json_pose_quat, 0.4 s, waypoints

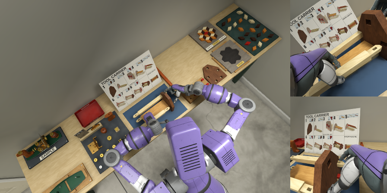R 508 -250 109, 2 63 -77, 100 -2 0, 61, tips 15 -5 124, 15 99 125, 6 44 74, -10 40 66. L 454 -46 87, -6 -7 -100, -99 10 5, 18, tips 17 -32 125, 23 -66 124, 4 -64 124, -10 -40 66. Base. Camera 178 108 1349, 33 -16 -93, -61 -79 -8
{"right": {"position": [0.508, -0.250, 0.109], "rotation": [0.235, -0.673, -0.659, -0.242], "gripper": 0.061, "thumb": [0.015, -0.005, 0.124], "index": [0.015, 0.099, 0.125], "middle": [0.006, 0.044, 0.074], "ring": [-0.010, 0.040, 0.066]}, "left": {"position": [0.454, -0.046, 0.087], "rotation": [0.046, 0.672, -0.739, 0.005], "gripper": 0.018, "thumb": [0.017, -0.032, 0.125], "index": [0.023, -0.066, 0.124], "middle": [0.004, -0.064, 0.124], "ring": [-0.010, -0.040, 0.066]}, "base": [0.000, 0.000, 0.000]}

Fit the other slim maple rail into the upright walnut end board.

{"right": {"position": [0.504, -0.245, 0.102], "rotation": [0.254, -0.682, -0.649, -0.223], "index": [0.015, 0.098, 0.125]}, "left": {"position": [0.454, -0.053, 0.087], "rotation": [0.050, 0.672, -0.739, 0.004], "gripper": 0.003, "thumb": [0.019, -0.060, 0.114], "index": [0.022, -0.052, 0.120], "middle": [0.004, -0.052, 0.118]}}
